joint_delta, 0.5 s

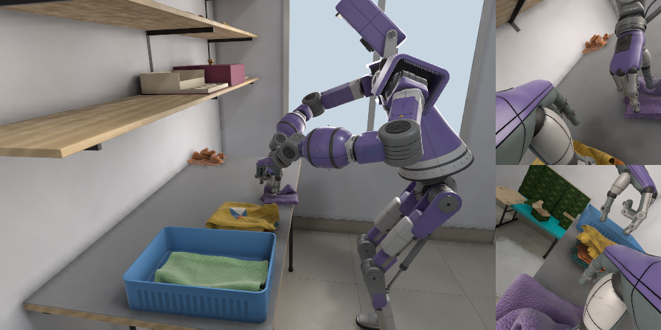R joints 94 15 -107 72 128 -26 -64, 479 109 49, 1 21 -98, 3 98 21, 48, tips 14 4 124, 15 89 126, 7 44 74, -10 40 66. L joints 46 71 -38 107 84 -35 -20, 489 271 143, 16 -13 -98, -76 62 -21, 31, tips 15 -15 124, 15 -79 125, 7 -43 74, -10 -40 66. Torso joints 453. Base. Camera 320 1302 569, 21 -92 -32, -98 -21 -3

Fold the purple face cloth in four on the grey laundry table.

R549508475544510514537499t501501500i500500500m500500500r500500500 L500500500499500500499499t500500500i500500500m500500500r500500499
